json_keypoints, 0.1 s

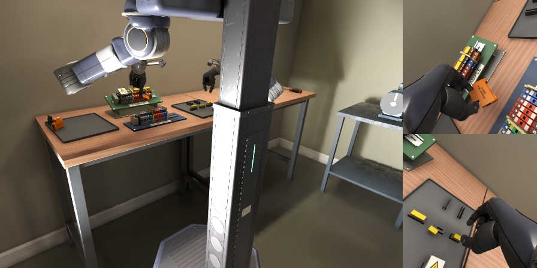R 456 -370 927, 4 1 -100, 100 4 4, 11, tips 15 28 124, 15 65 125, 6 43 74, -10 40 66, -21 39 60. L 501 33 946, 8 7 -99, -89 45 -4, 12, tips 15 -26 124, 15 -64 125, 6 -44 67, -10 -41 60, -21 -40 54. Base. Camera -579 570 1235, 70 -60 -39, -65 -76 3
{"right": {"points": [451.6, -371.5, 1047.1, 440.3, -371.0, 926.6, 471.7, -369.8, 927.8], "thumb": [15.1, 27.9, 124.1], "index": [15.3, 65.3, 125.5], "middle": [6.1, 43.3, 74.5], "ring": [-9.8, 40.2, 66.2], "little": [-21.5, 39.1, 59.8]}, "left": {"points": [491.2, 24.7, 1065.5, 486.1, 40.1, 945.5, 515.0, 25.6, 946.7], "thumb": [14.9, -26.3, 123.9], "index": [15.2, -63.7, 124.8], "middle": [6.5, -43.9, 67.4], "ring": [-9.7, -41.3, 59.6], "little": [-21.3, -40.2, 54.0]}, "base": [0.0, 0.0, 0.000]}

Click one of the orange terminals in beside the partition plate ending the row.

{"right": {"points": [451.4, -371.2, 1047.5, 440.1, -370.9, 927.0, 471.6, -369.7, 928.1], "thumb": [15.0, 27.8, 124.1], "index": [15.3, 65.1, 125.6], "middle": [5.4, 43.5, 74.1], "ring": [-9.8, 40.2, 66.3], "little": [-21.3, 39.2, 59.8]}, "left": {"points": [463.2, 60.6, 1069.3, 463.8, 81.4, 950.7, 482.9, 75.2, 951.5], "thumb": [15.3, -31.5, 122.8], "index": [15.5, -58.8, 123.6], "middle": [6.4, -43.9, 67.2], "ring": [-9.9, -41.0, 59.8], "little": [-20.9, -39.7, 54.3]}}
